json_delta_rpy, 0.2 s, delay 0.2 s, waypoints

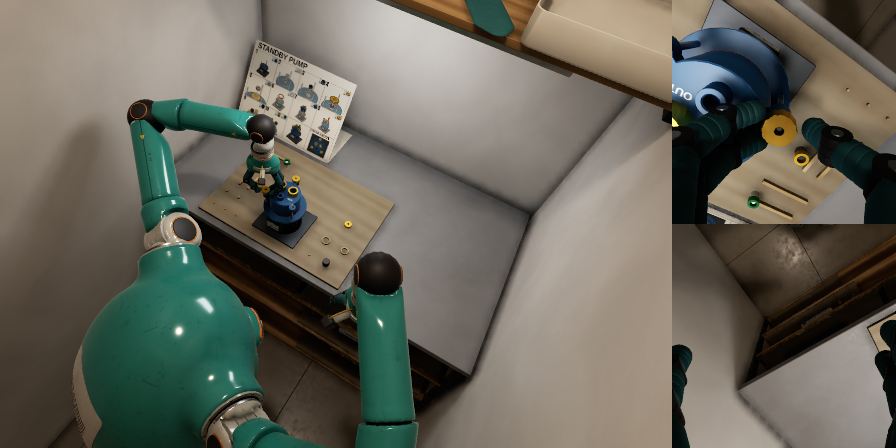R 325 -180 358, 0 0 -100, 0 100 0, 126, tips 0 -75 146, 12 74 147, -12 74 147. L 362 356 184, 0 0 -100, -87 50 0, 24, tips 0 21 145, 12 -21 147, -12 -19 146. Base. Camera 72 -377 1145, 36 45 -82, 87 -49 11

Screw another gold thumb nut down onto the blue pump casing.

{"right": {"position": {"x": 0.3, "y": -0.1, "z": -0.1}}, "left": {"position": {"x": 0.4, "y": -2.1, "z": 0.7}, "rotation": {"roll": 0.1, "pitch": 0.3, "yaw": 43.6}, "grip": 0.21, "thumb": {"thumb_x": 0.0, "thumb_y": -0.4, "thumb_z": 0.0}, "index": {"index_x": 0.0, "index_y": 0.7, "index_z": -0.1}, "middle": {"middle_x": 0.0, "middle_y": -6.4, "middle_z": 1.7}}}
